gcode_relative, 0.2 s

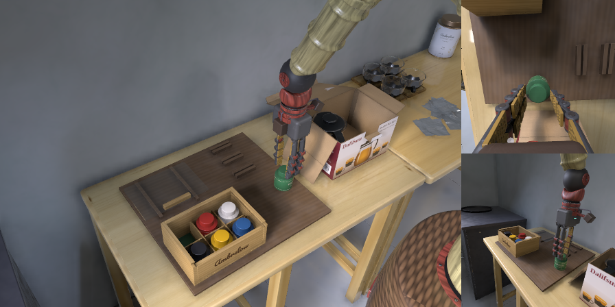R 543 -177 839, 0 1 -100, 96 -28 -1, 46. Camera 144 580 1640, 45 -58 -67, -78 -62 1

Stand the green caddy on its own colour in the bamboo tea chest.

G91 G1 X-0.8 Y0.8 Z-4.4
